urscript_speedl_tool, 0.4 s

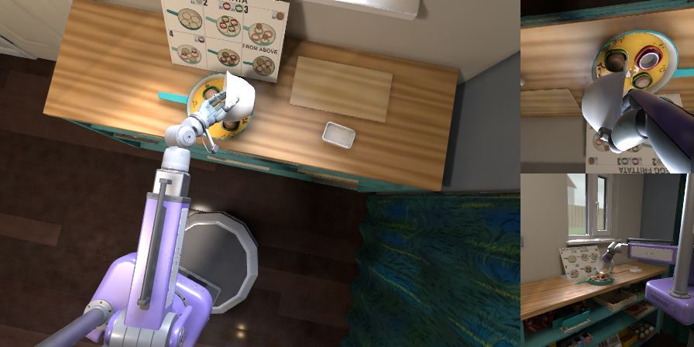R -85 903 310, 79 1 62, -22 94 28, 0, tips 16 41 121, 21 54 121, 4 52 122, -13 53 119, -27 50 106. Base. Camera 1105, 0 100 8, 100 0 0

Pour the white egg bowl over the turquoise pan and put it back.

speedl(in_tool([-0.010, 0.002, -0.011, 0.09, -0.04, -0.08]), a=5)
rq_move(254)
set_thumb([0.000, 0.000, 0.000])
set_index([0.000, 0.000, 0.000])
set_middle([0.000, 0.000, 0.000])
set_ring([0.000, 0.000, 0.000])
set_little([0.000, 0.000, 0.000])
set_base([0.000, 0.000, 0.000])
